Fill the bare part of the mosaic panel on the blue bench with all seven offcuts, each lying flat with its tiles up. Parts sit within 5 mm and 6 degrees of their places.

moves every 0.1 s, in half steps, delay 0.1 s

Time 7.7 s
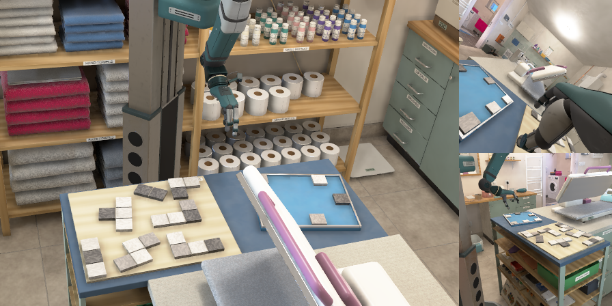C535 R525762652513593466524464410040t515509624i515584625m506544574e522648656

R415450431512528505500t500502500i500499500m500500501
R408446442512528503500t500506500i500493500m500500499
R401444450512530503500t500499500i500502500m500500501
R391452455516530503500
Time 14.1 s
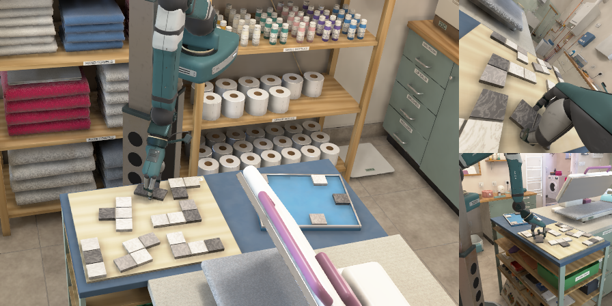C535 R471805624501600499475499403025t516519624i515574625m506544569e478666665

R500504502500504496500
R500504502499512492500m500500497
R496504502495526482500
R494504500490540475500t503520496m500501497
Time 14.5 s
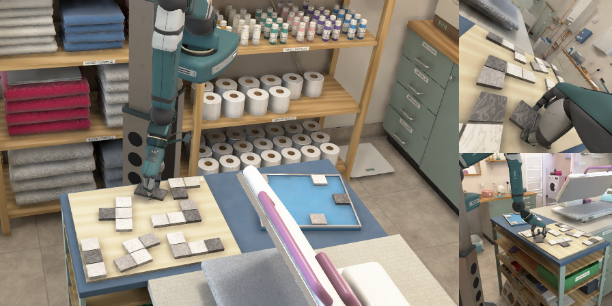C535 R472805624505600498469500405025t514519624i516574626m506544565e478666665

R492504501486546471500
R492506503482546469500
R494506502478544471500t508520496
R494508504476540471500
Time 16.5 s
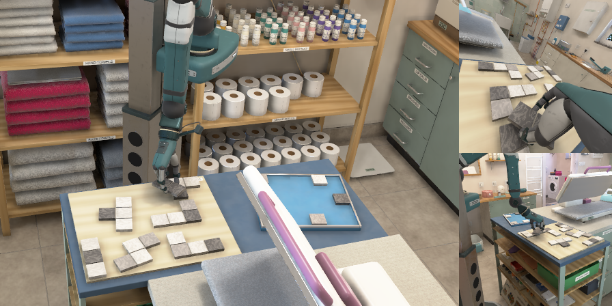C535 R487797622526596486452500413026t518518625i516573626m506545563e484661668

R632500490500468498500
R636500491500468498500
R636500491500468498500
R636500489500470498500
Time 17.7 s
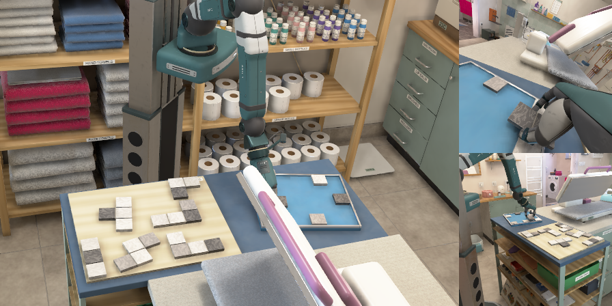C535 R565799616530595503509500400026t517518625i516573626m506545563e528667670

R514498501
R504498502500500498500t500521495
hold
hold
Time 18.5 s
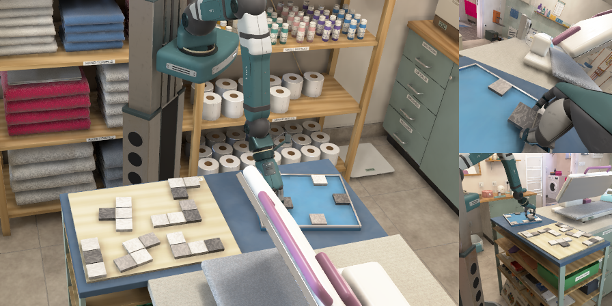C535 R567799616529596504512500401026t516518624i516573626m506545563e530668671

R500504498
R498510500
R498514500
R500516500
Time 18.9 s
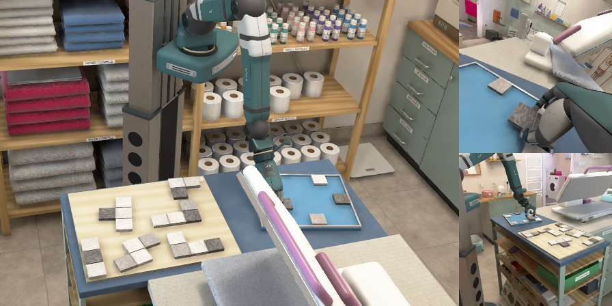C535 R567801615529596504512500401026t516518624i516573626m506545563e530669670

R500516500
R500516500
hold
R500504500t500516497i501484496
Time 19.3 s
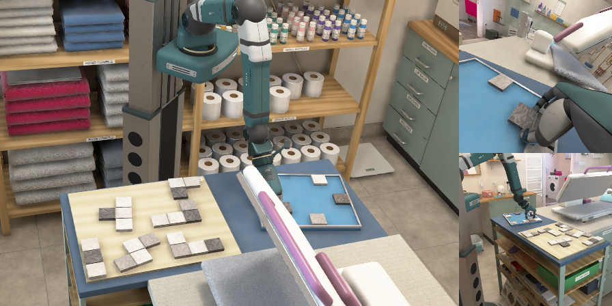C535 R567804615529596504512500401026t516518624i516573626m506545563e531672669

R500502500t500505499i500495499
Rt500499500i500501500
Rt500497500i500503500
Rt500495500i500505500
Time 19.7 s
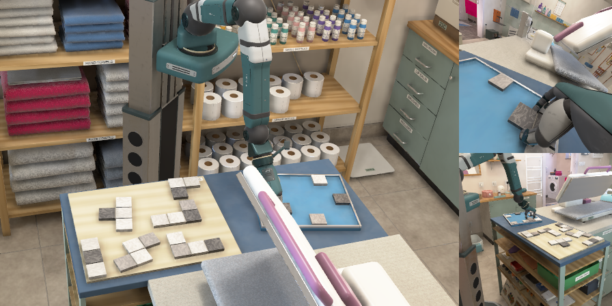C535 R567805615529596503512500401028t516516624i515574625m506545563e531673669

Rt499495500i500507500m500499505
Ri500507500m500498507
Rt499497500i500506500m500499509
Ri500502500m500500506
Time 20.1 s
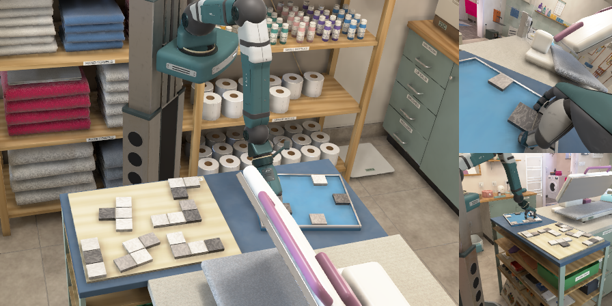C535 R567805615529596504512500401035t516513624i515581625m506543568e531673669

Ri500499500m500501504
Ri500498500
Rt499500500i500499500m500500502
Rt500507500i500495500m500500501
R498498500t500513499i500489499m500500497
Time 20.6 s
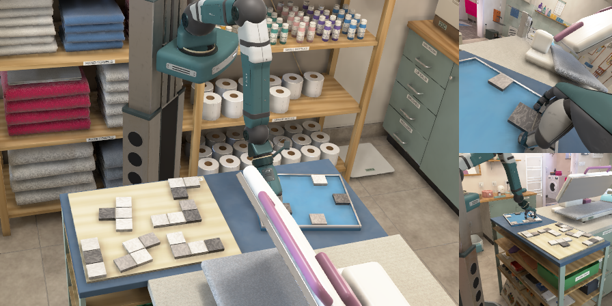C535 R567805615529596504512500401035t515512624i515581625m506544573e531673669

R498492500t501515498i501487498
R500482500t500509499i501491499
R498474500t500504499i501496499m500499500
R490470501498500502500t500497500i500502500m500500502
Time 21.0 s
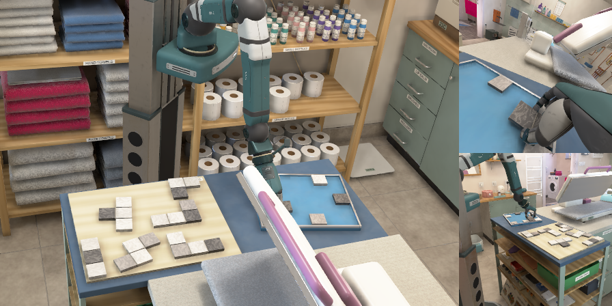C535 R567802615529596504512500401026t515519624i516576625m506544571e531671669

R468468500494498504500t500493500i500507500m500500503
R440470506490498507500t500492500
R415466511485498509500t500494500m500500502
R399464518481498511500
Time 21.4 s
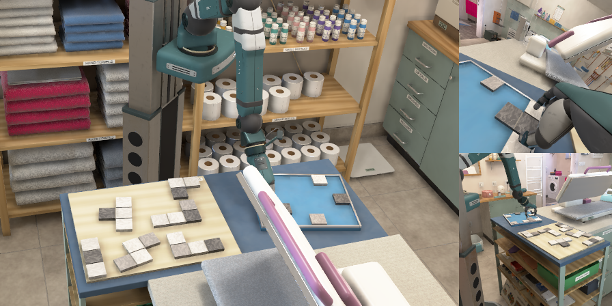C535 R558795616525597498513495401035t515512624i516582625m506543574e526665671

R393468523479500511500
R395476527481502511500
R398486531487504513500
R400498534495506514500
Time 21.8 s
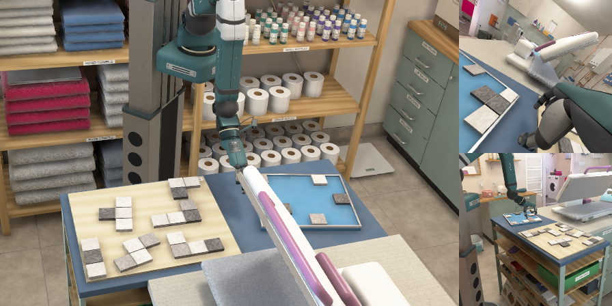C535 R535789621517597484513481403037t515511624i516582625m506543574e515657672

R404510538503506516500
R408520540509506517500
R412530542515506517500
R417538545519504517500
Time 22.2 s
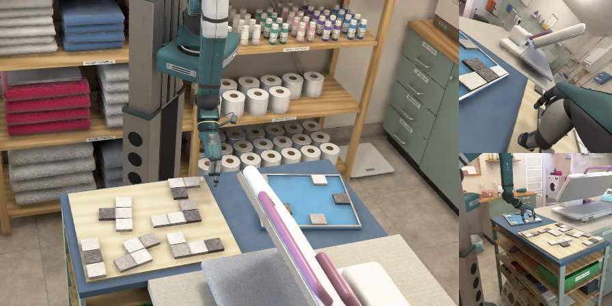C535 R515792630505599486511486402037t515511624i516582625m506543574e506656671

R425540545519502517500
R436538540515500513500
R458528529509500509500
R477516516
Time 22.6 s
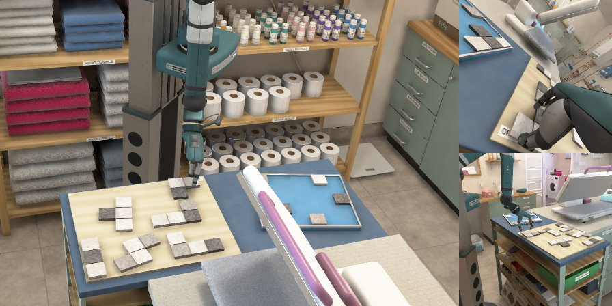C535 R500800639494600498510499401037t515511624i516582625m506543574e497659668

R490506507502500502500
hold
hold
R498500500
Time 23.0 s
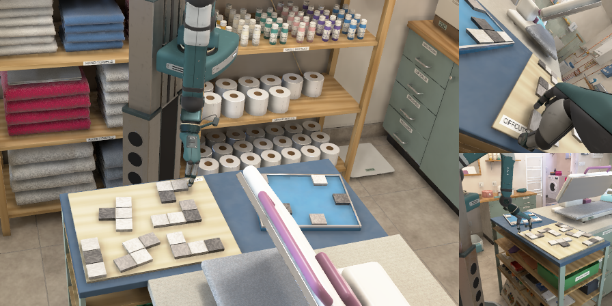C535 R498801641492600499510500401037t515511624i516582625m506543574e495660667

hold
R496498498
R490496495500500502500
R479496487498498506500
R467498480499498508500
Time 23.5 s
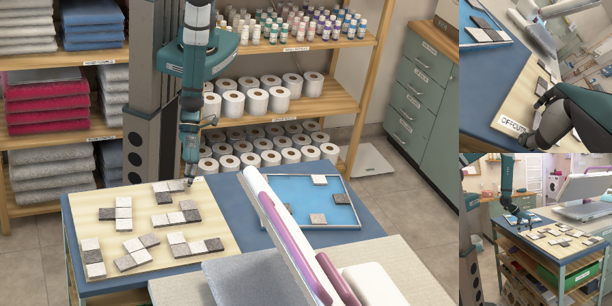C535 R497801640492600499510500401037t515511624i516582625m506543574e495660667

R469502480499498508500
R477504485
R488504495500500502500
R496500498
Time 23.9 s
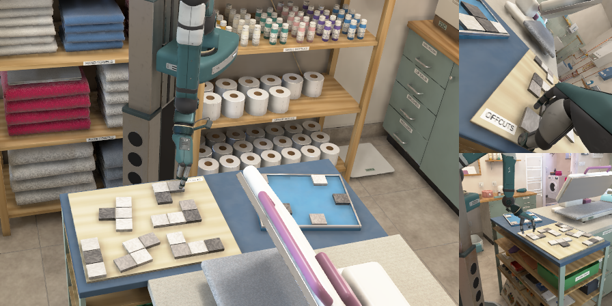C535 R491801636487599498511500401037t515511624i516582625m506543574e491660667

hold
hold
R496498498500498502500
R492496497498496504500
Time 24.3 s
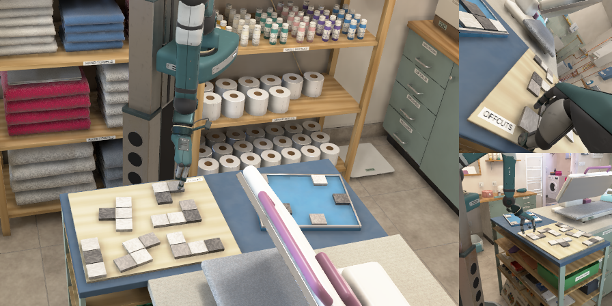C535 R490801636486599499512500401037t515511624i516582625m506543574e491660667

R487498491499490510500
R483500489499488512500
R483502491499490510500
R490504495498494506500
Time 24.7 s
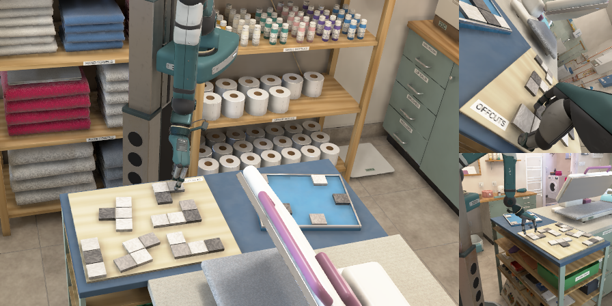C535 R487801634480598496518500402037t515511624i516582625m506543574e489660667

R496504498498496504500
hold
R500500500500500500500
hold
hold
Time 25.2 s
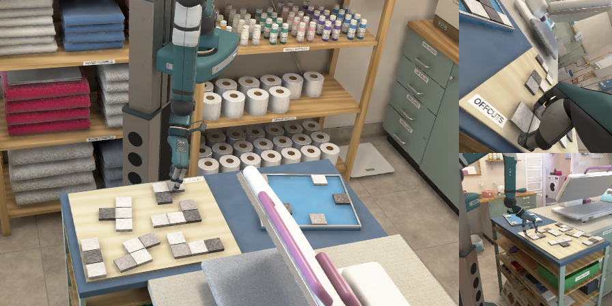C535 R486801634477597495521500402037t515511624i516582625m506543574e489661667

R500502500
R500508500
R500516500
R500520500
R500516500
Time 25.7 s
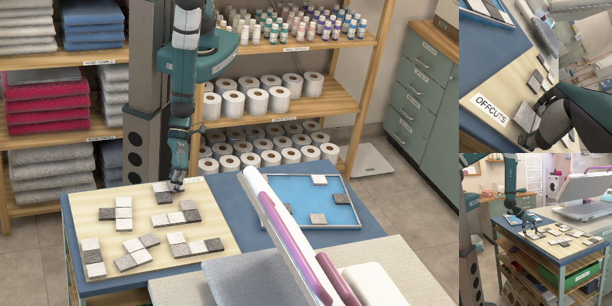C535 R486804634477597495521500402037t515511624i516582625m506543574e489663665

R500510500t500507500i500494500
R500506500t500513500i500488500
hold
Rt501512500i500488500
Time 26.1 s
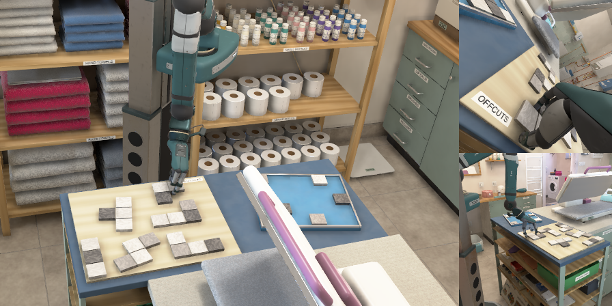C535 R486805634477597495521500402033t515513624i515580625m506543574e488665664

Rt501499500i500499500
Rt501509498i501489498m500500498
Rt503520495i503479495m500500497
Rt504528493i504472492m500500497
Rt503527493m500500497
Rt503528493i504471492m500500497
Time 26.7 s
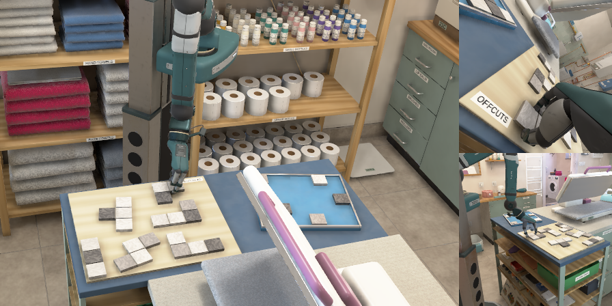C535 R486805633477597495521499402025t514519624i515575625m506543572e488665664

Rm500500497
Rm500500497
Rm500500497
hold
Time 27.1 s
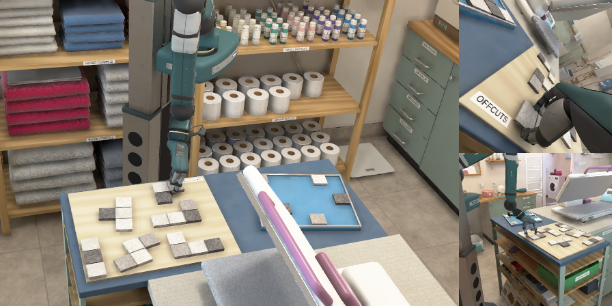C535 R486805633477597495520499402024t515520624i516575625m506544568e488665664

R500504504500494504500m500500497
R501504508499488510500
R499506514495476520500
R495506520492464531500i502470491m500501498
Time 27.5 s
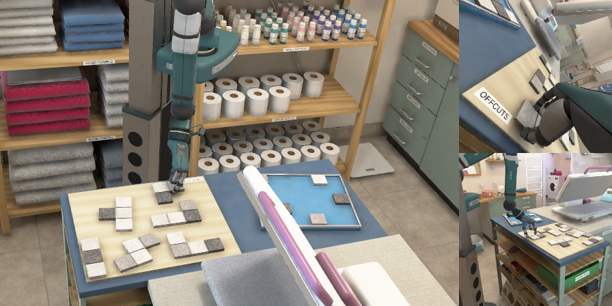C535 R485805634473596492527499404024t516521624i517575625m506544565e488666664

R493506522488464535500
R495504520486468531500
R497502514489478523500
R496498506495490510500t501520495i504477494
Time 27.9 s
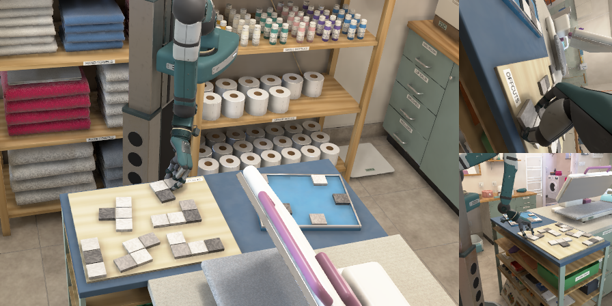C535 R484806638455586475549500413024t516521624i514575625m506545563e489670661

R498498502496496504500t500507499i501492499
Rt500499500i500501500
R500500502500500500500t500497500i499503500
Rt500496500i500505500
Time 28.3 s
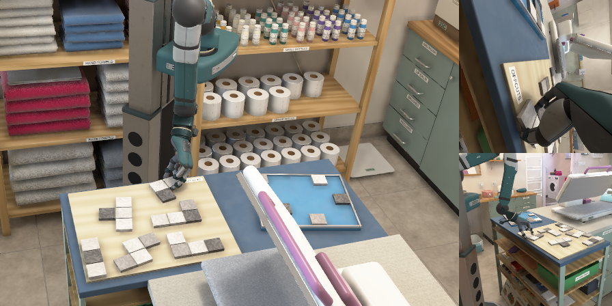C535 R483805638453584472552500415026t516519624i514576625m506545563e489672660

Rt499494500i500505500m500499505
Rt499496500i501503500m500498507
Ri501500500m500499509
R500498500t500497500i501502500m500500506
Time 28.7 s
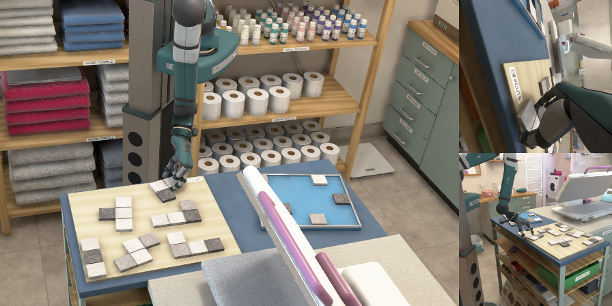C535 R483805638453584472552500414034t515514624i515581625m506543568e489672660

R500492500m500501504
R500486500i500502500
R500482500
R500480498502504498500m500500501
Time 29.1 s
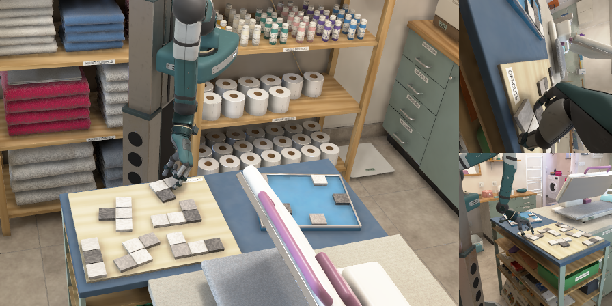C535 R483803638453584472552500414037t515511624i515583625m506544573e489670661

R497484492505512488500
R495492486511522479500
R493494480514532471500
R492494476514542463500
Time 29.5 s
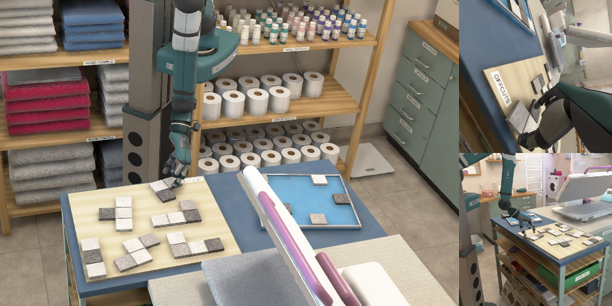C535 R483801636461590482541500409037t516511624i515583625m506544574e488664665

R490494475511552459500
R488496477507556457500
R489498479503560458500
R489500481497562456500
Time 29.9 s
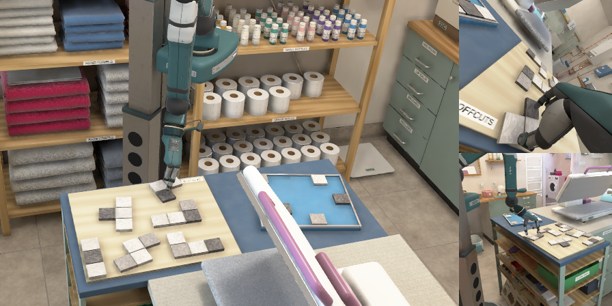C535 R482800632487599499502500400037t516511624i515583625m506544574e486660668

R489500483491562458500
R489502485487560459500
R489504487483558461500
R491506489480552463500
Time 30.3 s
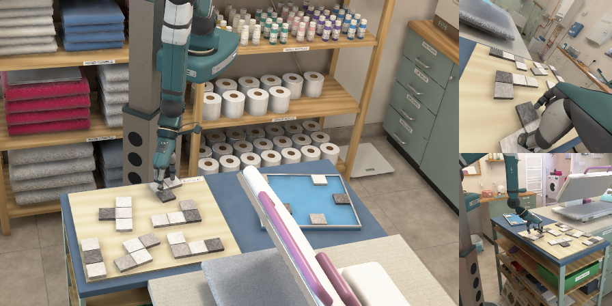C535 R481800628515599494462500407037t516511624i515583625m506544574e482661667

R491508491478544467500
R493506490478536473500
R496504494485524481500
R498504498491512491500
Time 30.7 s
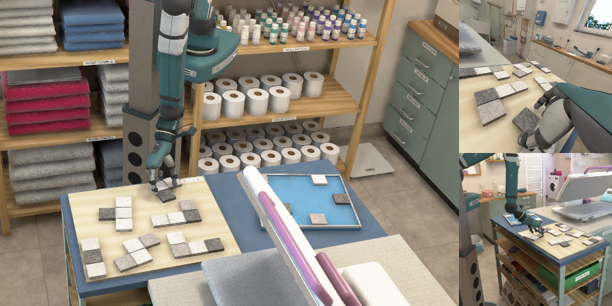C535 R480801625534589469432500427037t516511624i515583625m506544574e480667664

hold
R498500500
hold
hold
R500504502498502498500
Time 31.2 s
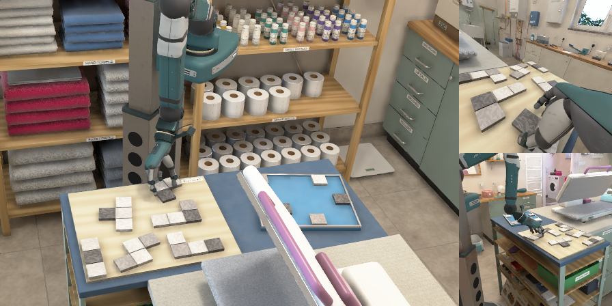C535 R480801624535587465429500429037t516511624i515583625m506544574e480669663

R500508502496506496500
R500516502496506496500
R500522502i500499500
R500518502t500508500i501492500m500500499
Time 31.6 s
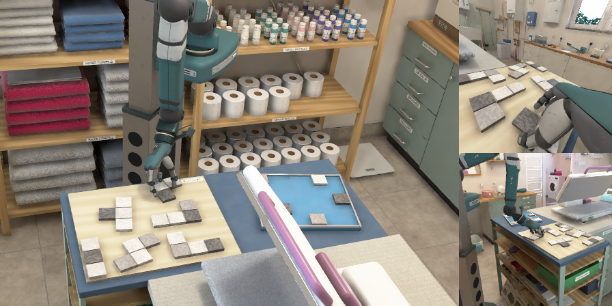C535 R480803624536586463427500431037t516511624i515583625m506544574e479672662

R500510500t500505500i500495500m500500501
R500506500t500511500i500488500m500500501
Rt499511500i499500500m500500501
R500504498500500500500
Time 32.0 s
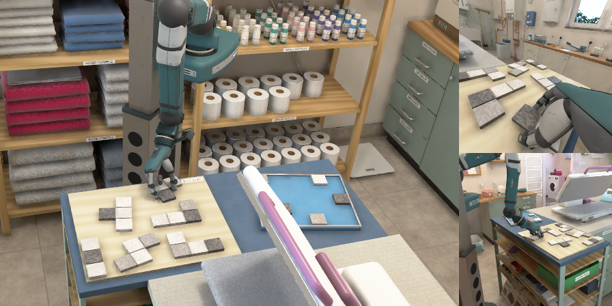C535 R480805625536585462427500432033t516513625i516579626m506543575e479674660

Rt499502499i500495499m500500499
Rt500512497i502483497m500500497
Rt501521494i503472493
R498504500t501527493i503471492m500500497
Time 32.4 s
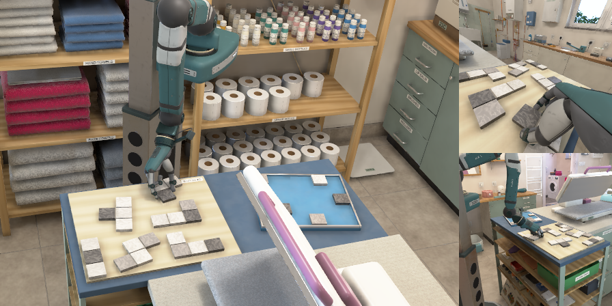C535 R480806625536585462427500432027t516519624i515577625m506544574e479674660

Rt502529492i503472492m500500497
R500504500502498502500m500500497
R500502498504494506500m500500497
R504502496511484513500m500500497
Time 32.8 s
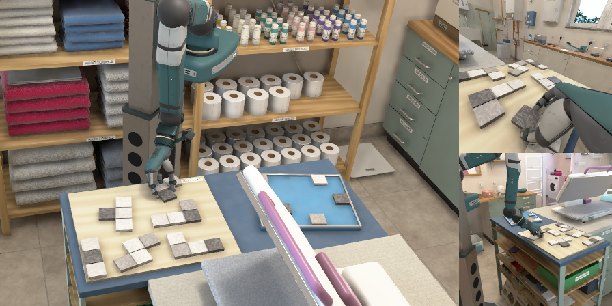C535 R480806625536586463427500431025t517519624i516574625m506544570e479674661

R510500495517476519500
R514500495519468523500t500528492m500500497
R516500497520462527500
R518500499518458529500m500500497
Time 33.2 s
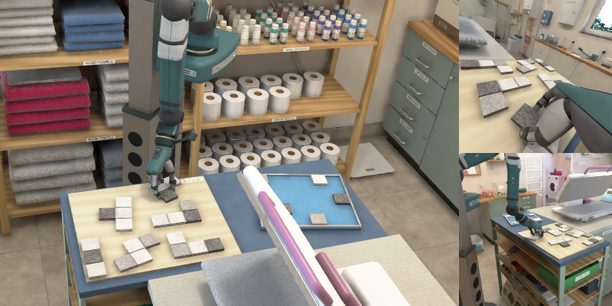C535 R481806624529593477440499420024t518520624i516574625m506544567e481670662

R520502501516456529500
R520502503514454529500
R518502507510452531500t499527493i503471492m500501499
R519502509506450534500
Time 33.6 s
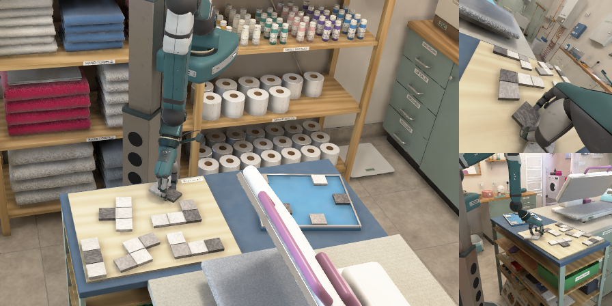C535 R484806625512599496469500405024t518520624i516575625m506544564e484666664

R519502511504448534500
R517502511502450534500
R515504513500452532500
R513504515496454532500
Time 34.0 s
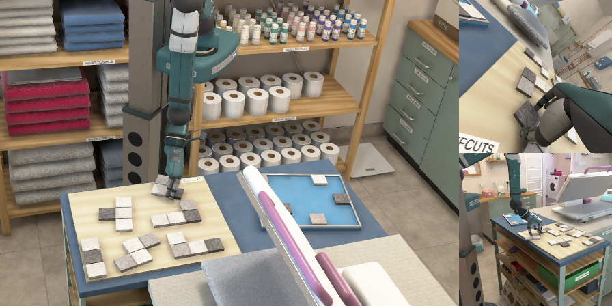C535 R486805627488599499506499400025t517520624i515575625m506545563e488665664

R513506515492456533500
R509506517490458531500
R507506518488462531500
R507504516486468527500
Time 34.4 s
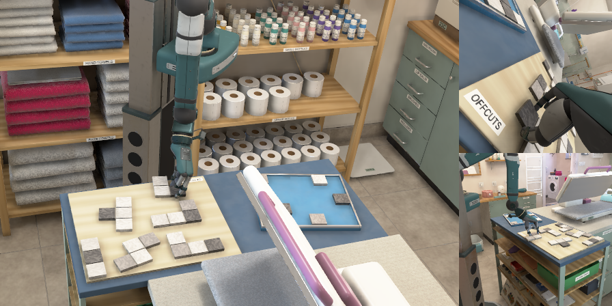C535 R488805629467593486538500407024t516521624i515576625m506545563e491667663

R505502512487474523500
R503500508491484517500
R500498504495492508500t501520495i503477494
Rt500507499i501492499
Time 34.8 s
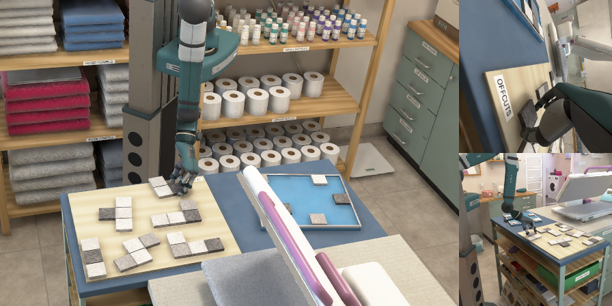C535 R488805631456585471555500416024t516520624i515575625m506545563e493670661

Rt500499500i500501500
Rt500497500i500504500
Rt500496500i500506500
Rt500494500i500505500m500499505
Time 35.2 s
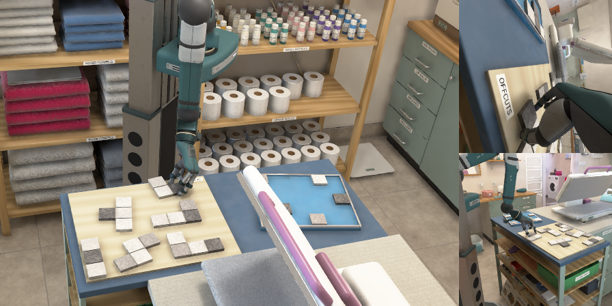C535 R488805631455584470556500417028t516518624i515577625m506545563e493671661

Rt499496500i499502500m500500506
Ri499499500m500500506
Rt499497500i500502500m500500506
R500494500m500499505
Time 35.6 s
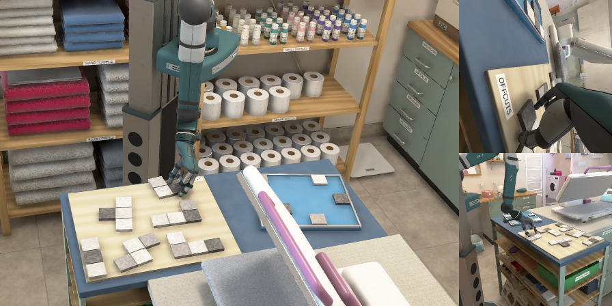C535 R488805631455584470556500417034t516513624i515581625m506544568e493671661

R500486500t500498500i501502500
R500480500m500500502
R500480500502502498500
R496486498505510492500
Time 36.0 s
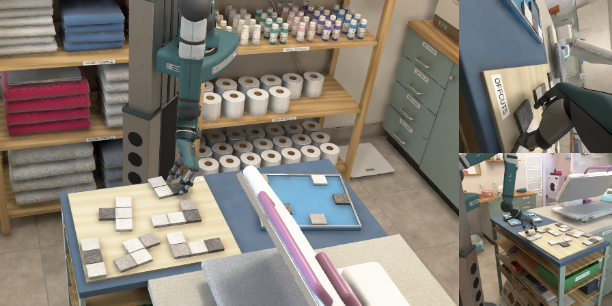C535 R488802631455584470556500417037t515511624i515583625m506543574e493668662

R490492497509520483500
R484494497512532473500
R482494495514542467500
R482494495514548463500
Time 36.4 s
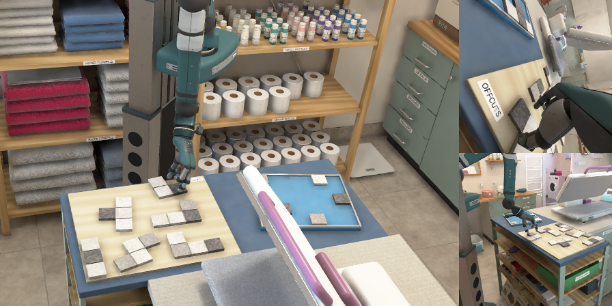C535 R487801631463591482543499410037t515511624i516583625m506544574e491663665

R480496497512554461500
R478496497506556462500
R476498500502560462500
R476500502495560460500
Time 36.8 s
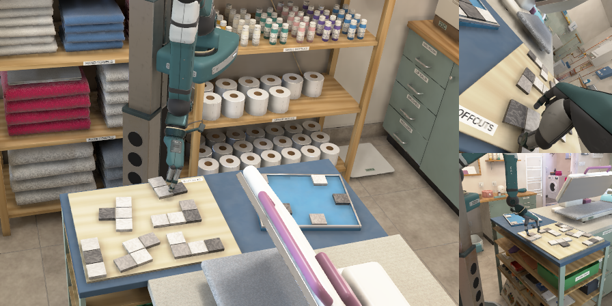C535 R483800631487599499504500400037t515511624i516583625m506544574e486660668

R476502504492562462500
R476504506488560463500
R478504507484556465500
R478504507480552467500
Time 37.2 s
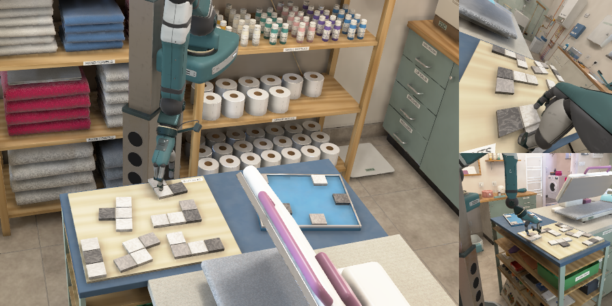C535 R480800631516599493459500409037t515511624i516583625m506544574e481661668

R480506507476548469500
R483506509476542473500
R485506509479532477500
R490506505485520487500
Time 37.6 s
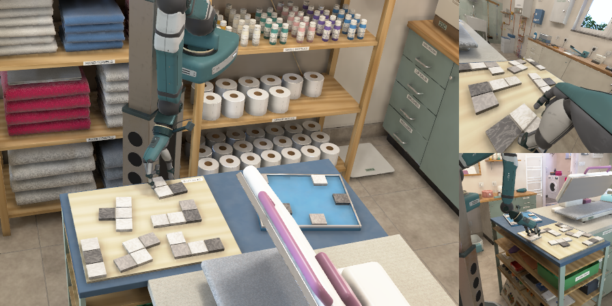C535 R477801632531590469429500429037t515511624i516583625m506544574e477667665

R494504502492510493500
hold
hold
hold
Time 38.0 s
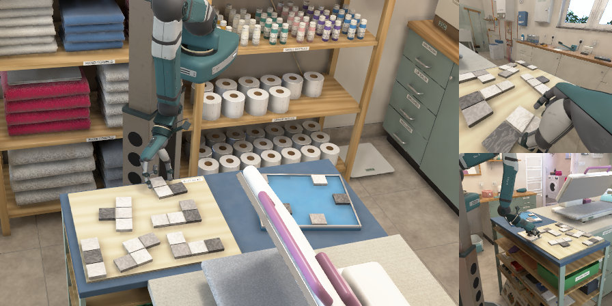C535 R475801632534585459422500437037t515511624i516583625m506544574e475671663

R500500502498502498500
R502500504496504496500
R502504504496504496500
R500510504
